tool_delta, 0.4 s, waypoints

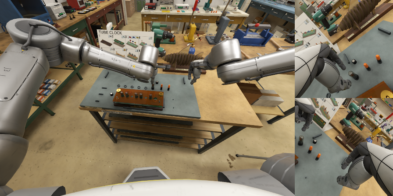R 243 381 452, 0 100 0, -6 0 100, 10, tips 15 32 134, 17 70 135, 7 47 80, -11 43 71. L 35 427 511, -1 100 -1, -14 -1 -99, 18, tips 15 -27 134, 16 -75 136, 7 -47 80, -11 -43 71. Base. Head -4 50. Camera 549, 0 77 64, 100 0 0

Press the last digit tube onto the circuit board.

R500500500500500500501t500500500i500500500m500500500r500500500 L501479525501501501499t500499500i500500500m500500500r500500500 B500500500
